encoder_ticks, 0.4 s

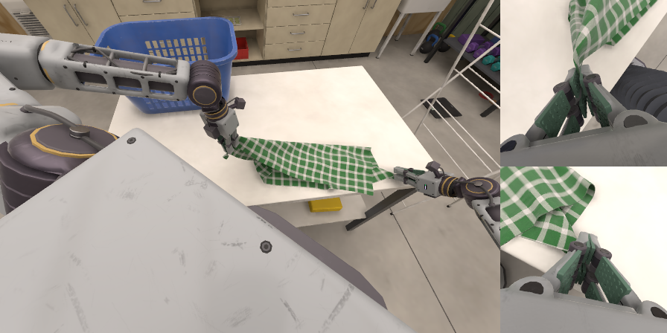R joints 49 35 -63 60 -76 44 -62, 733 -178 30, 36 64 -68, 86 -50 -1, 0. L joints 53 99 -68 143 79 -67 49, 356 334 194, 14 -9 -99, 5 -99 10, 3. Torso joints 441. Camera 80 43 693, 42 33 -85, 61 -79 0
2605,2449,1335,2733,1182,2543,1337,0,2649,3179,1270,3672,2946,1290,2608,3,441

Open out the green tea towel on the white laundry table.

2630,2525,1293,2875,1113,2532,1495,15,2649,3182,1270,3673,2946,1291,2608,6,441
